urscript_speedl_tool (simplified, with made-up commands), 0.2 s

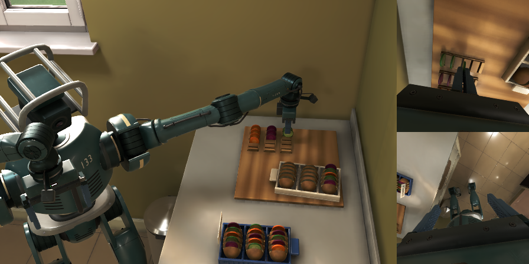R -364 759 701, 0 100 0, -86 0 -50, 110. L 265 1058 1339, 0 100 2, -18 2 -98, 4. Base. Camera 1136, -4 62 79, 100 7 0

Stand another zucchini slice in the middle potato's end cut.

right: speedl(in_tool([0.000, 0.000, 0.000, 0.00, 0.00, 0.00]), a=5)
right: rq_move(0)
left: speedl(in_tool([0.041, 0.139, -0.143, 0.00, 0.00, 0.05]), a=5)
left: rq_move(245)
set_base([0.000, 0.000, 0.00])
